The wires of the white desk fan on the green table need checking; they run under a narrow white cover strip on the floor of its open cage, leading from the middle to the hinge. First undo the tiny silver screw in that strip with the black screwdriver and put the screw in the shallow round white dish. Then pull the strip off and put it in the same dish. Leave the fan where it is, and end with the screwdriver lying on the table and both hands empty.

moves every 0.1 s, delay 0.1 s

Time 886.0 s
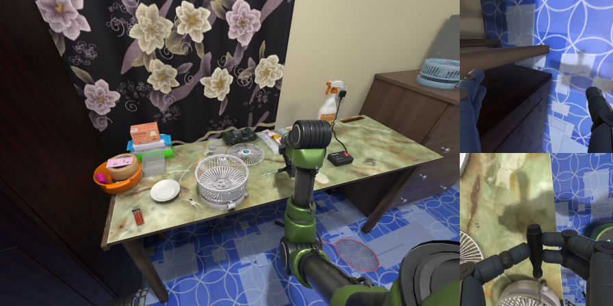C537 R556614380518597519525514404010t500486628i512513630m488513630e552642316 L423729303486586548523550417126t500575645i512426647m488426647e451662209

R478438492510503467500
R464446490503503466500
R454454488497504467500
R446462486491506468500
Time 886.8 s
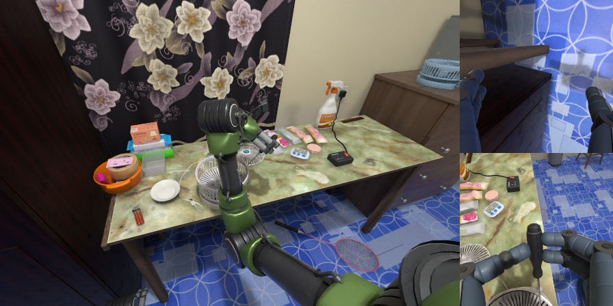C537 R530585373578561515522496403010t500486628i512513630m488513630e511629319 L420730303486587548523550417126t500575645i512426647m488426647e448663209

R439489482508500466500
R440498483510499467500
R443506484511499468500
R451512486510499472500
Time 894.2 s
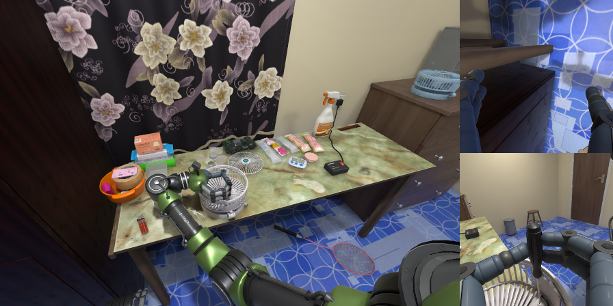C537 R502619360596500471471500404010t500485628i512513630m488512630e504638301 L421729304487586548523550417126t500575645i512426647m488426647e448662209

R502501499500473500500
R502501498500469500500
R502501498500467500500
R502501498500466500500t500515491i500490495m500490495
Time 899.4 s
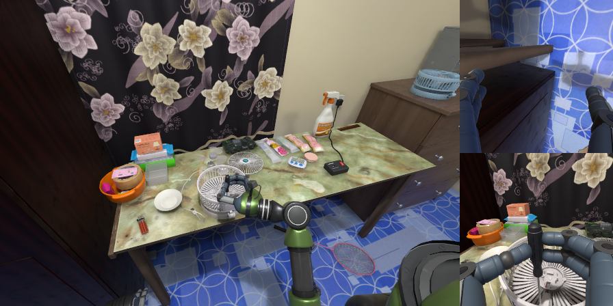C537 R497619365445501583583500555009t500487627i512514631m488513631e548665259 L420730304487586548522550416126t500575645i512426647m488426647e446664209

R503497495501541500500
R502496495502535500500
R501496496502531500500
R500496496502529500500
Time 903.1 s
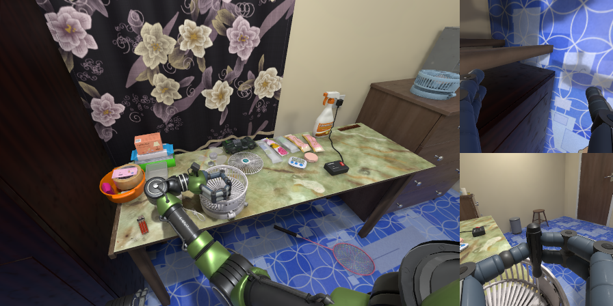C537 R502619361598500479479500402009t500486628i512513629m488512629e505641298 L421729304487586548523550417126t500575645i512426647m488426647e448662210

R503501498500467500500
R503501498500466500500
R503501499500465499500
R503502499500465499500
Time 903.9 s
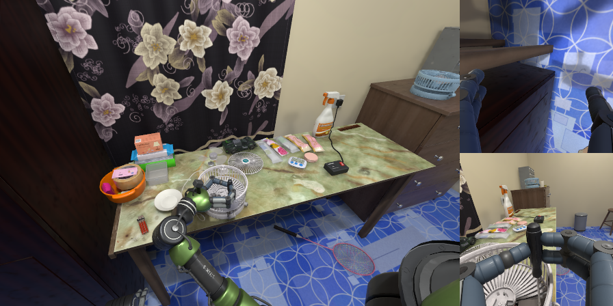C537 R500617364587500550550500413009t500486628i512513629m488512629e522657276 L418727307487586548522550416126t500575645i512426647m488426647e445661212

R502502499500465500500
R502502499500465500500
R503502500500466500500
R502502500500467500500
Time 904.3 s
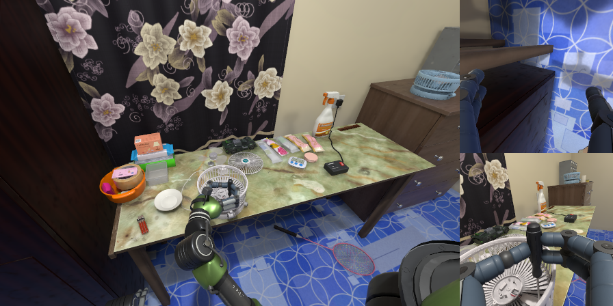C537 R500617365562501578578500438009t500486628i512513629m488512629e537661265 L418727307487586548522550416126t500575645i512426647m488426647e445661212

R502501500501468500500
R502501499501471500500
R502501499501474500500
R502501499501477500500
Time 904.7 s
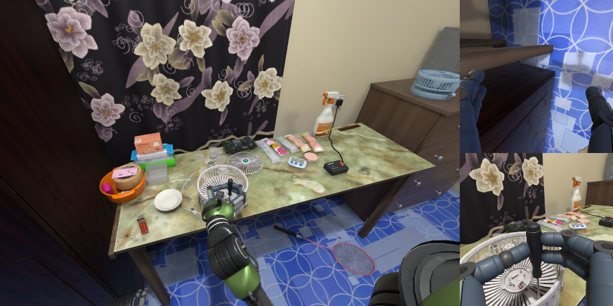C537 R499617366531501595595499469009t500486628i512513629m488512629e550662254 L418727307487586548522550416126t500575645i512426647m488426647e444661212

R502501500500478500500
R502502500500479500500
R502502500500480501500t500514491i500488494m500490495
R501501500500479501500
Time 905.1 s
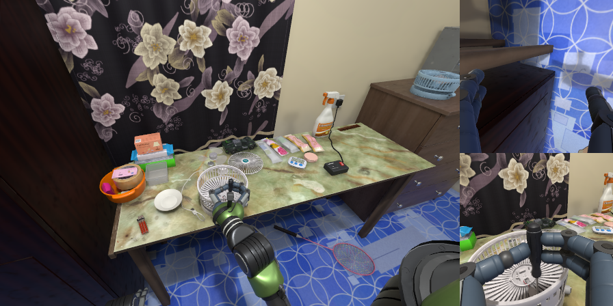C537 R499617366506501600600499494009t500486628i512513629m488512629e553661247 L418727307487586548522550416126t500575645i512426647m488426647e444661212

R501502500500477500500
R500501501501473500500
R500501501501470500500
R500501501501468501500
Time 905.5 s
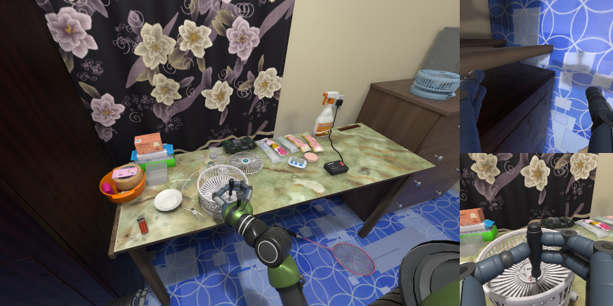C537 R499618366482501598598500518009t500486628i512513630m488512629e551661245 L418727307487586549522550416126t500575645i512426647m488426647e444661212

R500501501501466501500
R501501501501465500500
R501501501501465500500
R501501501501465500500
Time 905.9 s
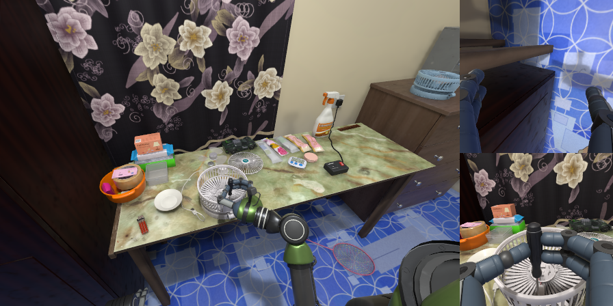C537 R498618366448501586586500552009t500486628i512513630m488512629e546662254 L418727307487586548522550416126t500575645i512426647m488426647e444661212

R501501501500465500500
R501501501500465500500
R501501501500466500500
R501500501501471500500
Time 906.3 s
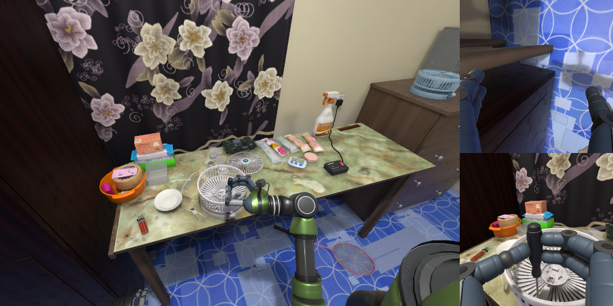C537 R499621363420500560560500580009t500486628i512513630m488512629e549664270 L420730304487586548522550416126t500575645i512426647m488426647e446664209

R501500500501478500500
R501501500500486500500
hold
hold
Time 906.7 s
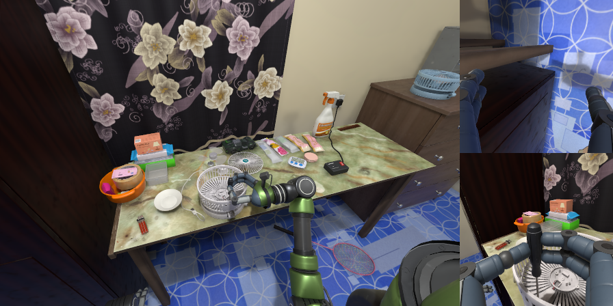C537 R499620363407500537537500593009t500486628i512513630m488512629e551661283 L420730304487586548522550416126t500575645i512426647m488426647e446664209

hold
hold
R500497499
R499493500
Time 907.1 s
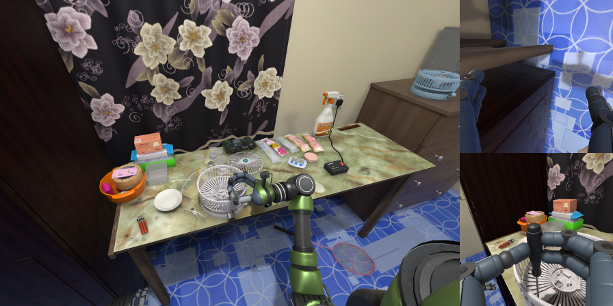C537 R499620363406500534534501594009t500486628i512513630m488512629e551660284 L420730304487586548522550416126t500575645i512426647m488426647e446664209

R497493502501505500500
R494494504501512500500
R494497502500525500500
R496499500500536500500
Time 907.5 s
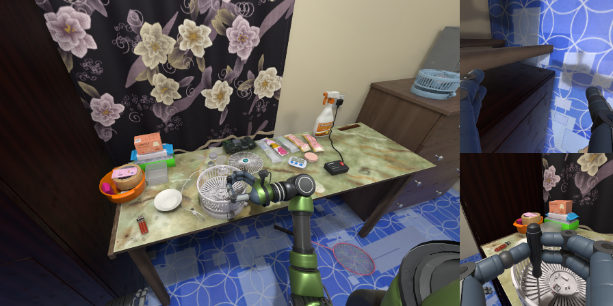C536 R499613367408500539539500592009t500486628i512513630m488512629e553655287 L422725305486587548524550417126t500575645i512426647m488426647e450658210

R499499497500545500500
R501499496501550500500
R502499496501551500500
R503499495501550499500
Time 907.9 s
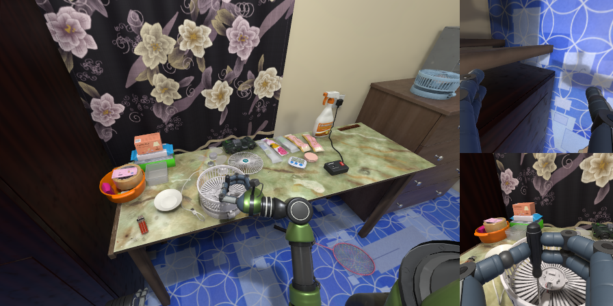C537 R497619365439501579579501561009t500486628i512513630m488512629e548665262 L420730304487586548522550416126t500575645i512426647m488426647e446664209

R503497495501544500500
R503496494502538500500
R501496495502533500500
R500496495502530500500
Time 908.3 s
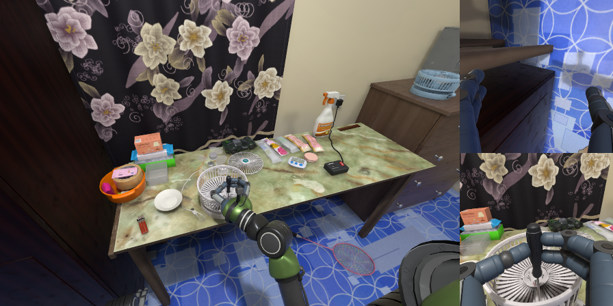C537 R497616368483502599599499517009t500486628i512513630m488512629e549661248 L418727307487586548522550416126t500575645i512426647m488426647e444661212

R499496496502528500500
R499497497502528500500
R499497497501529501500
R499498498501532501500
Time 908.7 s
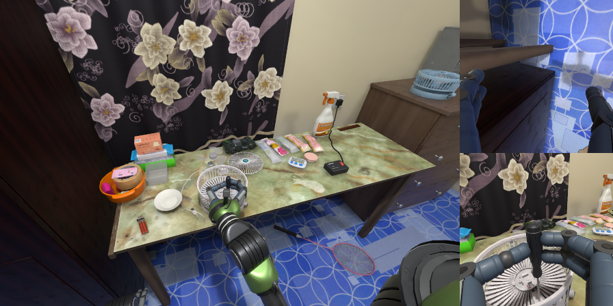C537 R499619364515501599599499485009t500486628i512513630m488512629e553665248 L420730304487586548522550416126t500575645i512426647m488426647e446664209

R500497498501537501500
R500497498501542500500
R500497497501547500500
R499497496502551500500t500514490m500490496
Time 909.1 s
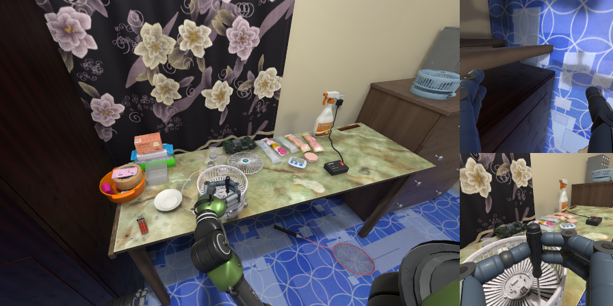C537 R500620364553501585585498447009t500486628i512513630m488512629e543665259 L420730304487586548522550416126t500575645i512426647m488426647e446664209

R498496496502554501500
R497496496502555501500
R497496497501555500500
R497497498501554500500
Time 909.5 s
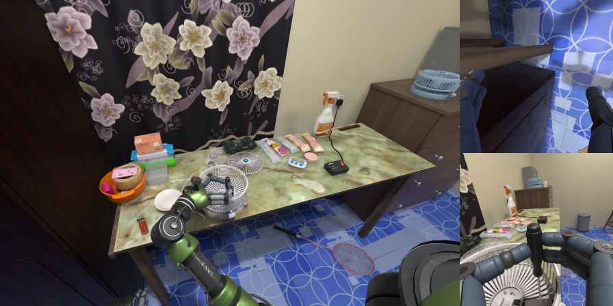C537 R501618364591500541541500409009t500486627i512513630m488513630e522657276 L421729304486587548523550417126t500575645i512426647m488426647e448662210

R498497499500550500500
R498498499500545500500
R499498499500535500500t500513492m500488494
R500499500500525500500
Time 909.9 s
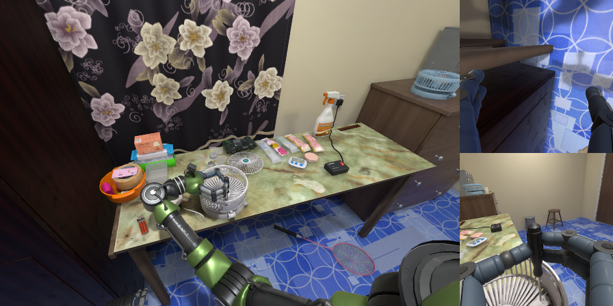C537 R500617362599499487487500401009t500487627i512513630m488513631e505643295 L421729304487587548523550417126t500575645i512426647m488426647e448662209

R501499499500515501500
hold
hold
hold
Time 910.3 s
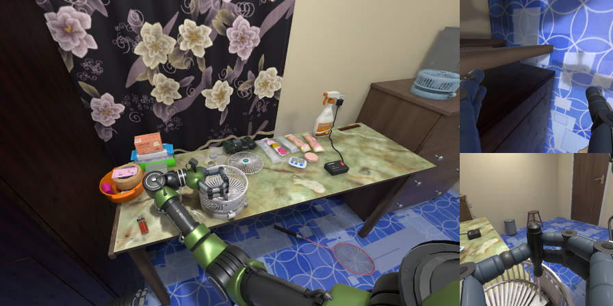C537 R500617362595500470470500405009t500487627i512513630m488513631e502636302 L421729304487586548523550417126t500575645i512426647m488426647e448662209

hold
R503500498
R506500496501500500500
R506500495t500512493i500487492m500488492
R504501497
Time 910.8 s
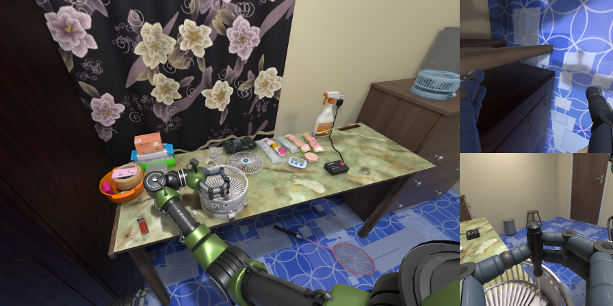C537 R501617361595500470470500405009t500487627i512513630m488513631e502636302 L421729304487586548523550417126t500575645i512426647m488426647e448662209

R502502498
R501503499
R501504499
R501504499500499500500
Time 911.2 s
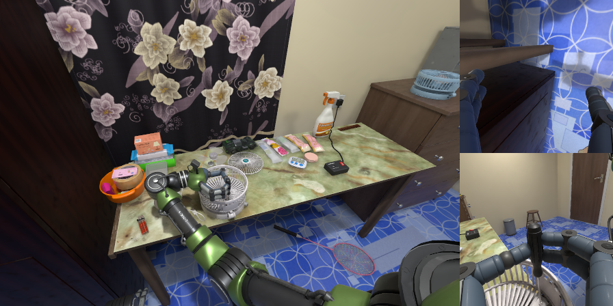C537 R501618361595500470470500405009t500487627i512513630m488513630e503637302 L421729304487586548523550417126t500575645i512426647m488426647e448662209

R501503499500495500500
R501502499500489500500
R501502498500481500500
R502502498500474500500
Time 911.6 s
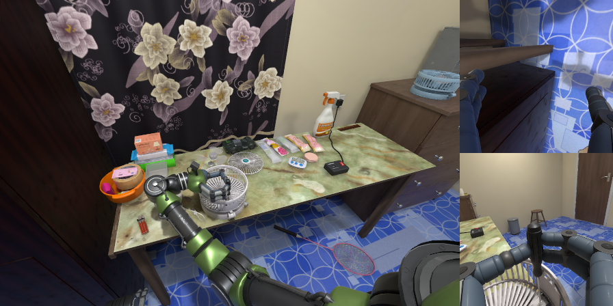C537 R501619361597500477477501403009t500487627i512513630m488513630e503639300 L421729304487586548523550417126t500575645i512426647m488426647e448662210

R502502497500469500500
R502502497500466500500
R502502497500465499500
R503502498500465499500t500512494
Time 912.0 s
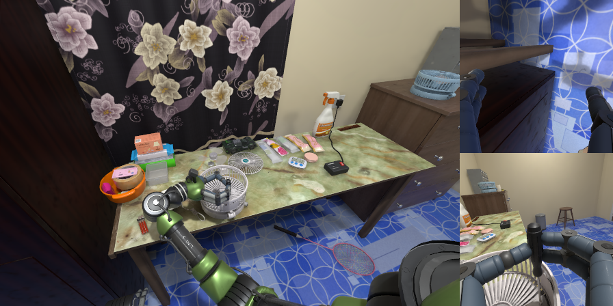C537 R499617363600501509509501400009t500487627i512513630m488512630e506646291 L418727306487586549522550416126t500575645i512426647m488426647e445661212

R503502498500466499500
R503502498500466499500
R503502498500466499500
R503502498500465500500
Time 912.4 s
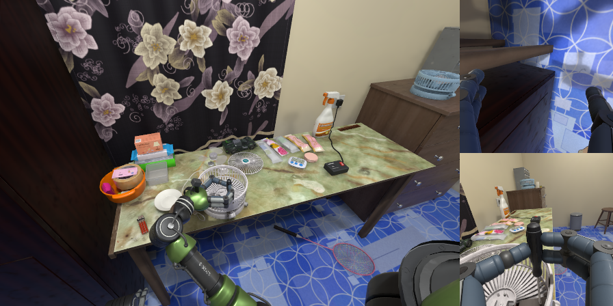C537 R499617363589500546546500411009t500486628i512513630m488512629e518655278 L418727307487586548522550416126t500575645i512426647m488426647e445661212

R503502498500465500500
R503502499500465500500
R503502499500466499500
R503502499500466499500
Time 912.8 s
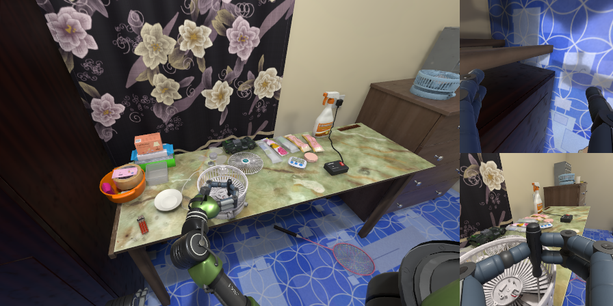C537 R499617364565500576576500435009t500485628i512512629m488512629e533661267 L418727307487586548522550416126t500575645i512426647m488426647e445661212

R503502499500467500500
R503502498500468500500t500514491i500489494m500490495
R502502498500471500500
R502502499501474500500
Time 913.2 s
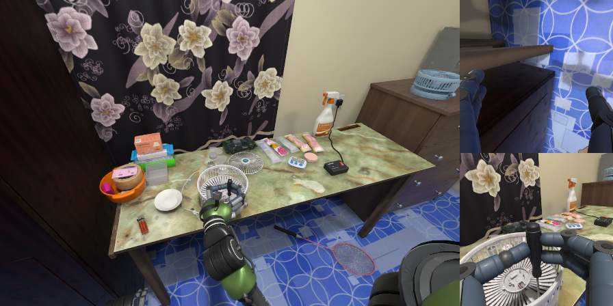C537 R499617365534500594594499466009t500485629i512512629m488512629e548662256 L418727307487586549522550416126t500575645i512426647m488426647e444661212

R502502499501477501500
R503502500500478501500
R503502500500479500500
R502502500500480500500
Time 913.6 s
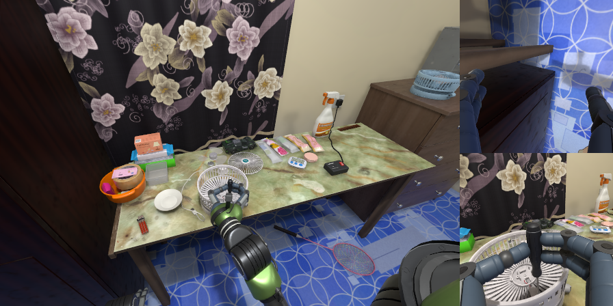C537 R499617365509500600600500491009t500485629i512512629m488511629e554661248 L418727307487586549522550416126t500575645i512426647m488426647e444661212

R501502500500479500500
R501502500500477500500
R501502501500473500500
R501502501501470500500
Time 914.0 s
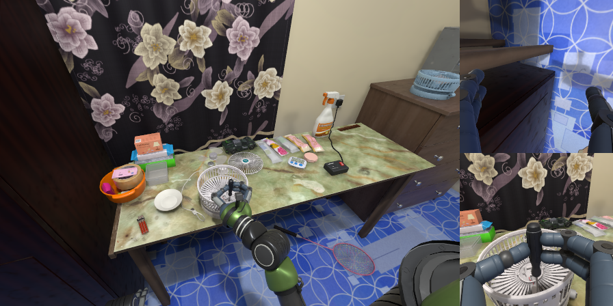C537 R499617365486501599599500514009t500485629i512512629m488511629e552661244 L418727307487586549522550416126t500575645i512426647m488426647e444661212

R501502501501468500500
R501502501501466501500
R501502501501465501500
R502501501501465500500t500515490m500491496
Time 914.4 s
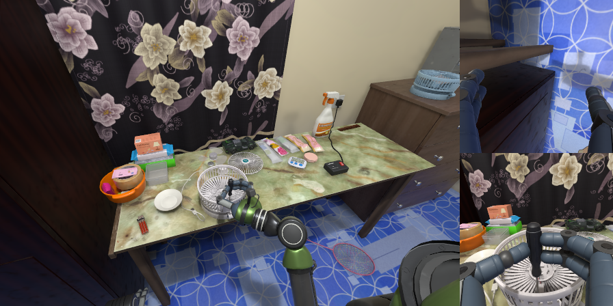C537 R498617365453501588588500547009t500485629i512512629m488511629e547662250 L418727307487586549522550416126t500575645i512426647m488426647e444661212

R502502501501465500500
R502502502501465500500
R502502502500465500500
R502501502500466500500
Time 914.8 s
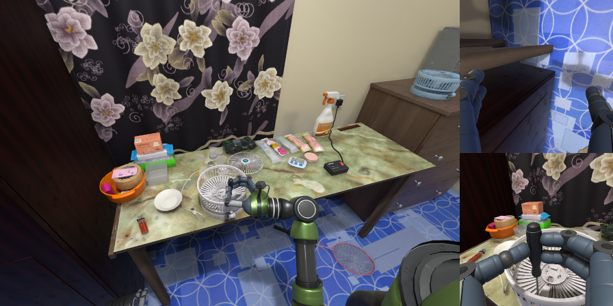C537 R499620363423500564564500577009t500485628i512512629m488512629e549665264 L420730304487586548522550416126t500575645i512426647m488426647e446664209

R502501501500471499500
R501501501501478499500
R501501500501486499500
hold
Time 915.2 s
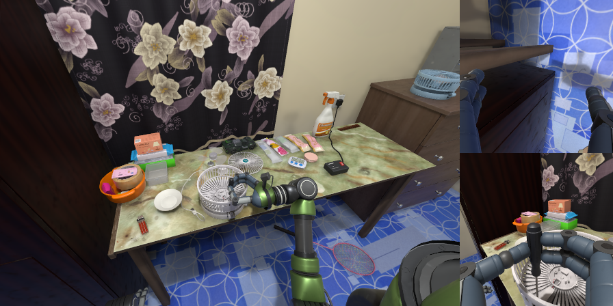C537 R499620362407500538538500593009t500485628i512513629m488511629e551661281 L420730304487586548522550416126t500575645i512426647m488426647e446664209

hold
hold
R500502499500499500500
hold
hold
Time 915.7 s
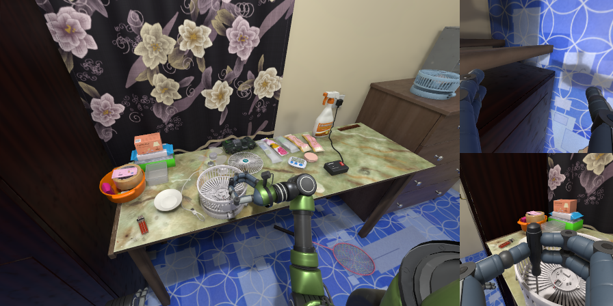C537 R499620362406500534534500594009t500485628i512513629m488512629e551660284 L420730304487586548522550416126t500575645i512426647m488426647e446664209

R500498499
R499494500500501500500
R496493502500505500500
R493494503500512500500
R493497502500524500500
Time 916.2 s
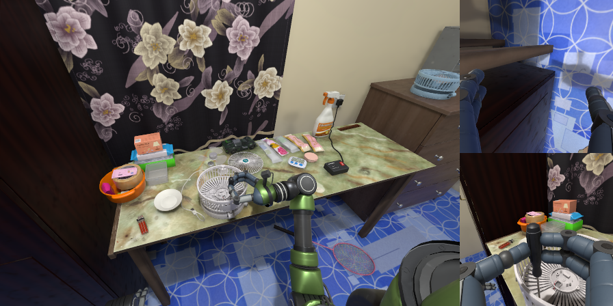C536 R500613366406500533533500594009t500486628i512512629m488512629e553654288 L422725305486587548524550417126t500575645i512426647m488426647e450658211

R495499499500536500500
R498500497500546500500
R500499496501550500500
R501498495501550500500
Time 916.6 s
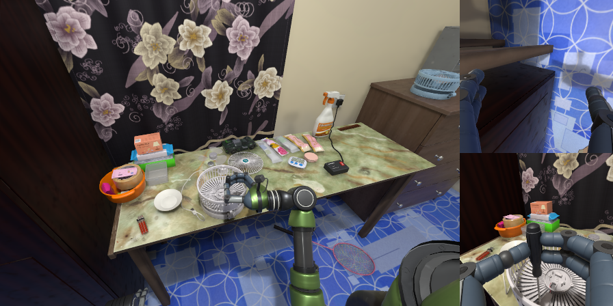C536 R498613367422501563563500578009t500486628i512512629m488512629e551658273 L422725305486586548524550417126t500575645i512426647m488426647e450658210

R502498495501549500500
R502498495501544500500
R502497495502538500500t500515489i500489495m500491496
R501496495502533501500
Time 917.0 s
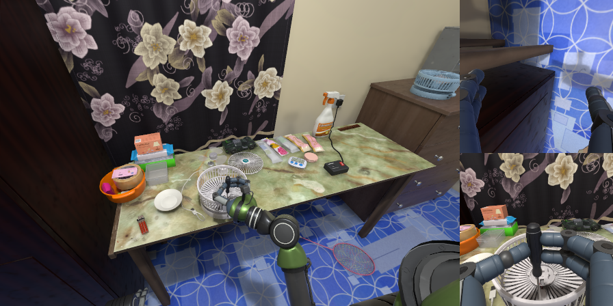C537 R496616367468502595595500532009t500486628i512512629m488512629e548662250 L418727306487586548522550416126t500575645i512426647m488426647e444661212

R499496495502530501500
R498497496502528500500
R498497497502528500500
R499497498502529500500t500512493i500488493m500489494
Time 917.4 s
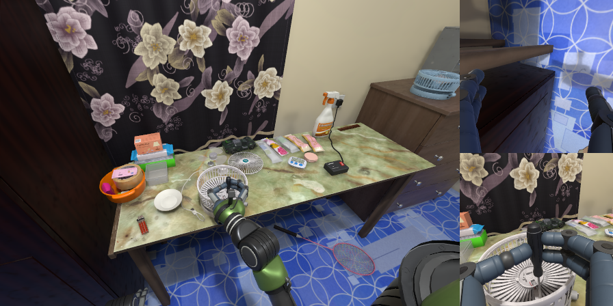C537 R499619364503501600600499497009t500487626i512513631m488513631e554665246 L420730304487586548522550416126t500575645i512426647m488426647e446664209

R499497498501531501500t500509496i500489493m500490495
R499497498501537501500t500506498i500491494m500492495
R499497498501543501500t500503500i500493496m500494497
R499497498501548501500t500501500i500496497m500496497
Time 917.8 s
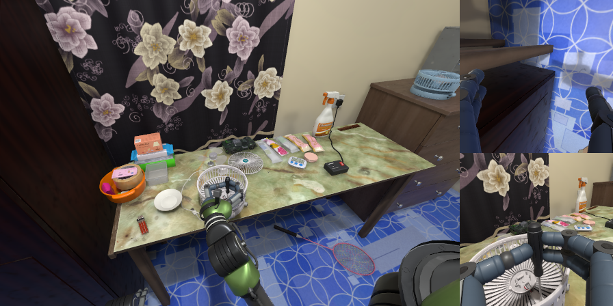C537 R499619364536501593593499464008t500487626i512513631m488513631e548665255 L420730304487586548522550416126t500575645i512426647m488426647e446664209

R498496497502552501500t500500501i500498499m500498499
R498496497502554500500m500499499
R498496497501555500500
R497496498501555500500t500503499m500499499
